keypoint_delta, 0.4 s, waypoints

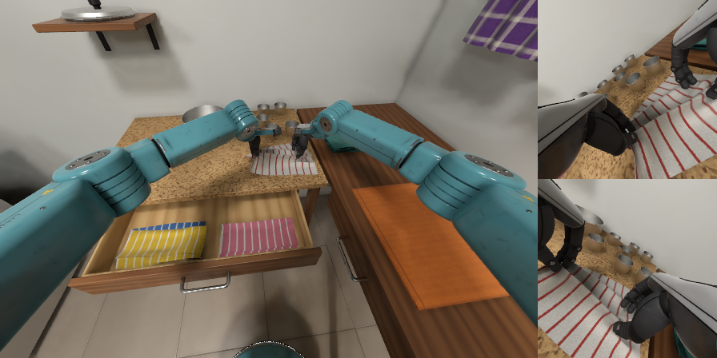R 101 426 536, -19 98 0, -12 -2 99, 26, tips 14 26 124, 21 67 125, 4 68 125. L -44 421 519, 11 99 3, 13 1 -99, 0, tips 17 -43 122, 20 -57 125, 3 -54 124. Base. Head 0 47. Camera 1255, 0 73 68, 100 0 0

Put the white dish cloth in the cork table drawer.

R492530497499499495498499505t500497500i500502500m500501500 L499500500502500500502500500t502475487i500521490m501508496 B500500500 E500501
